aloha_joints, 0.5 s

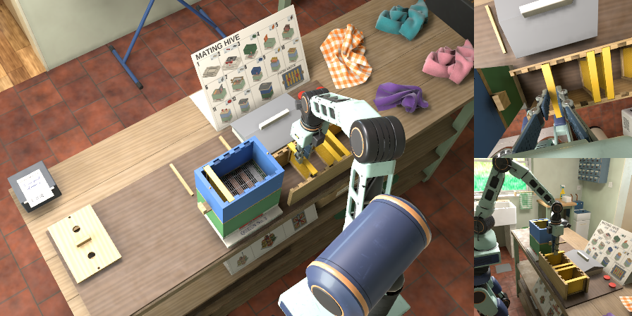R joints 33 19 12 116 -5 45 -19, 419 -168 1006, 1 0 -100, 1 -100 0, 17. Torso joints 405. Base. Camera -152 502 2403, 42 -30 -86, -56 -83 2
[0.584, 0.337, 0.203, 2.022, -0.095, 0.785, -0.338, 0.12, 0.405, 0.000, 0.000, 0.000]

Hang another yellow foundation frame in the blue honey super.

[0.592, 0.187, 0.213, 1.883, -0.041, 1.078, -0.376, 0.00, 0.405, 0.000, 0.000, 0.000]
